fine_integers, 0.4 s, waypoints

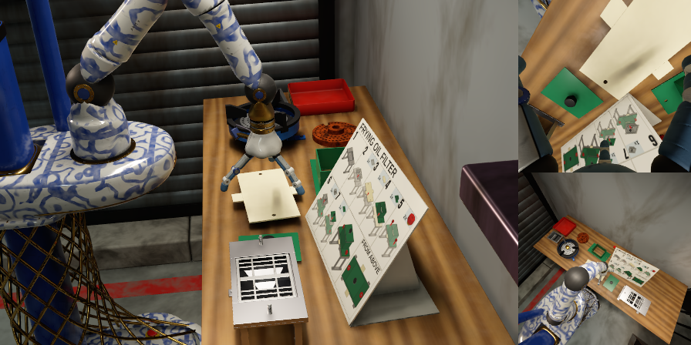R 453 -53 118, -1 1 -100, 96 28 -1, 142, tips 0 -107 129, 93 54 131, -94 54 130. Base. Camera 391 -1473 939, 3 87 -49, 100 -7 -6
45279,-5333,11795,-18737,-25092,15,14210,0,-10726,12901,9264,5357,13076,-9393,5435,12978,0,0,0

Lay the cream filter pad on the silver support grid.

46273,9542,8102,-19623,-24430,-37,14210,0,-10726,12903,9303,5388,13028,-9394,5445,12975,-7,17,2
